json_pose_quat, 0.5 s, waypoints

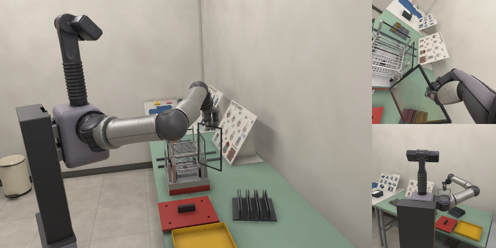R 518 -140 1114, 1 2 -100, 88 48 2, 0, tips 15 34 104, 18 45 106, 2 41 104, -10 38 101. Base. Camera -156 -1134 1503, 47 83 -29, 86 -51 -6
{"arm": {"position": [0.518, -0.140, 1.114], "rotation": [0.001, -0.512, -0.859, -0.011], "gripper": 0.000, "thumb": [0.015, 0.034, 0.104], "index": [0.018, 0.045, 0.106], "middle": [0.002, 0.041, 0.104], "ring": [-0.010, 0.038, 0.101]}, "base": [0.000, 0.000, 0.000]}

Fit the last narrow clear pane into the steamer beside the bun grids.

{"arm": {"position": [0.493, -0.078, 1.145], "rotation": [-0.002, -0.294, -0.956, -0.019], "thumb": [0.016, 0.072, 0.077], "index": [0.014, 0.015, 0.088], "middle": [0.005, 0.032, 0.098], "ring": [-0.009, 0.035, 0.100]}}
